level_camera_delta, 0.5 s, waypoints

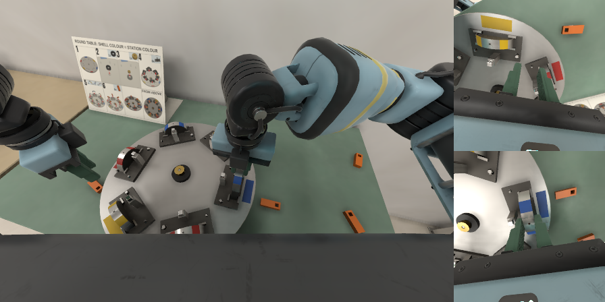R 32 324 182, 1 100 1, 97 -1 -26, 19. L -311 304 166, 0 100 1, -65 -1 76, 29. Base. Head 0 54. Camera 1315, 0 81 59, 100 0 0

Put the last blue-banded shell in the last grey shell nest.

R494518490500500500497 L500500500 B500500500
